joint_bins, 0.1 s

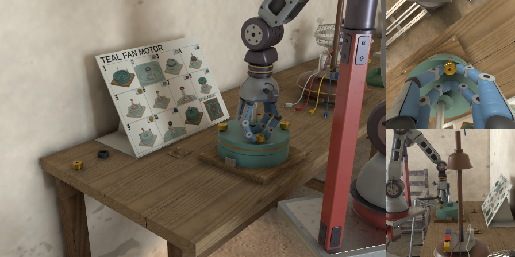R joints -35 6 138 0 36 -57, 593 197 106, 1 0 -100, -4 100 0, 16, tips 18 -17 147, 18 15 146, -18 5 142, -18 -5 142. Torso joints 298. Base. Camera -348 608 530, 90 -23 -38, -25 -97 0

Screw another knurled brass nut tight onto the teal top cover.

130 127 130 128 128 170 2 128 128 128 128 128 128 128 128 128 128 128 128 128 128 128 128
